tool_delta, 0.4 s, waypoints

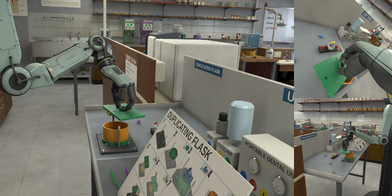R -86 324 1113, 1 100 1, 85 0 -53, 23, tips 19 36 148, 31 78 150, 7 78 149, -14 52 67. Base. Camera 465, 1 25 97, 100 -3 0

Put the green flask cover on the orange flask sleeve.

R442511505500498525485t502521493i498489497m500490496r500500500 B500500500
